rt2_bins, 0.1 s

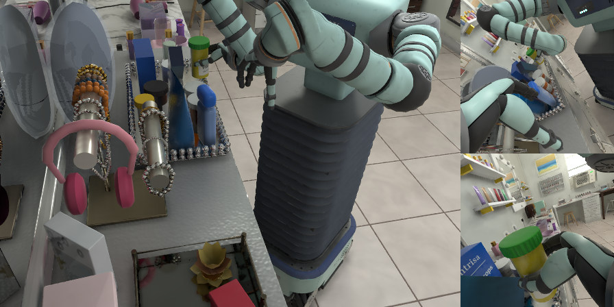R 310 -268 114, 52 -75 -41, -81 -59 5, 42, tips 14 11 104, 18 64 105, 3 66 105. L 523 89 240, -2 1 -100, 36 93 0, 79, tips 12 7 104, 17 -85 106, 4 -85 105. Camera 1097 476 648, -61 -48 -63, -64 77 3

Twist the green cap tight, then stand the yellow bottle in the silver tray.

0 128 122 127 129 128 126 170 128 128 128 128 128 128 128 128 128 128 128 128 128 128 128 5 128 128 128 128 128 128 128 128 128
